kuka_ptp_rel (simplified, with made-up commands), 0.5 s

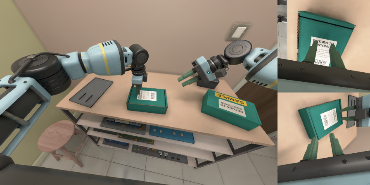R joints 119 47 -89 83 129 -68 -148, 579 -173 194, 2 71 -71, 2 71 71, 30. L joints 120 13 -94 73 93 -87 -33, 582 49 114, 4 0 -100, 100 -4 4, 30. Torso joints 418. Base. Head 6 44. Camera 189 8 479, 71 7 -70, 10 -99 0

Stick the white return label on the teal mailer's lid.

R: PTP_REL {A1 -0.17, A2 0.03, A3 0.00, A4 -0.17, A5 0.07, A6 -0.06, A7 -0.23}
L: PTP_REL {A1 3.89, A2 8.07, A3 1.28, A4 6.85, A5 3.85, A6 -4.47, A7 -1.13}
L: GRIP(44.1)
